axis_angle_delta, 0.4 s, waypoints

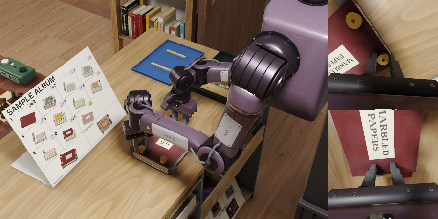R 434 -35 50, 0 0 -100, 100 0 0, 30. L 476 141 52, -1 0 -100, 62 79 0, 25. Base. Camera -229 1032 1204, 43 -62 -65, -83 -56 0

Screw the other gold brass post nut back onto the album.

right position: -0.1 -0.1 -0.2; rotation: -0.23 0.78 0.59 0.3
left position: 0.0 0.1 0.1; rotation: -0.01 -0.01 -1.00 51.7; gripper: 2.3
base: 0.0 0.1 0.0
